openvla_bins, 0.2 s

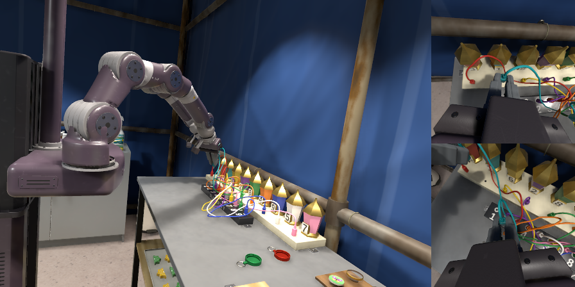R -9 81 1185, 17 78 60, 89 14 -44, 11. L 6 55 1358, 58 78 24, 21 14 -97, 11. Base. Camera 1223, 12 -99 -12

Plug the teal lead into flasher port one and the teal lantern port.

127 141 163 150 132 121 1 130 157 135 129 126 124 1 128 128 128
